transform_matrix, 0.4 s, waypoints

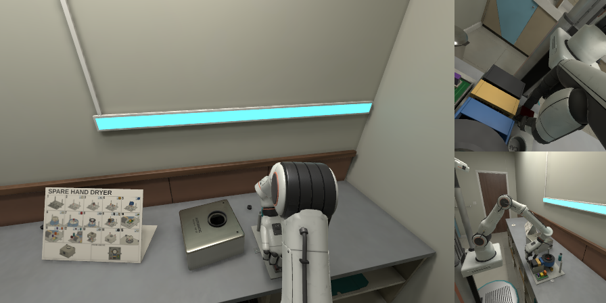R 421 -171 44, -7 1 -100, -99 11 7, 5, tips 24 49 176, 25 85 178, 9 65 89, -15 62 79, -32 60 72. Base. Camera 31 134 775, 86 -21 -47, -24 -97 0
matrix: -0.108 -0.992 -0.069 0.421 -0.994 0.108 0.006 -0.171 0.002 0.069 -0.998 0.044; gripper: 0.005; thumb: 0.024 0.049 0.176; index: 0.025 0.085 0.178; middle: 0.009 0.065 0.089; ring: -0.015 0.062 0.079; little: -0.032 0.060 0.072
base: 0.000 0.000 0.000

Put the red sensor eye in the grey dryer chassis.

matrix: -0.106 -0.992 -0.070 0.420 -0.994 0.106 0.004 -0.173 0.003 0.070 -0.998 0.046; gripper: 0.000; thumb: 0.022 0.054 0.175; index: 0.023 0.080 0.177; middle: 0.009 0.065 0.088; little: -0.031 0.060 0.072
